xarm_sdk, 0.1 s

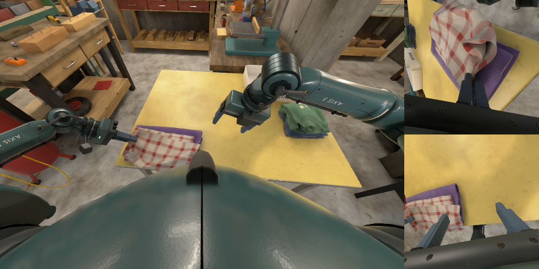R 388 -90 982, 21 27 -94, -14 -94 -30, 90. L 404 273 870, 13 -72 -68, -2 69 -72, 4. Base. Head 0 54. Camera 102 0 1325, 58 0 -81, 0 -100 0
right.set_servo_cartesian([387.5, -90.4, 982.3, -162.3, -9.1, -11.1])
right.set_gripper_position(693)
left.set_servo_cartesian([403.9, 273.3, 869.9, -133.4, 4.4, -173.9])
left.set_gripper_position(29)
base.move(0.0, 0.0, 0.0)
head.move(0.0, 54.3)

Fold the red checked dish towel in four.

right.set_servo_cartesian([387.0, -91.4, 982.8, -162.3, -9.1, -11.3])
left.set_servo_cartesian([403.9, 273.3, 870.5, -133.4, 4.4, -173.9])
left.set_gripper_position(47)
base.move(0.0, -0.1, 0.0)
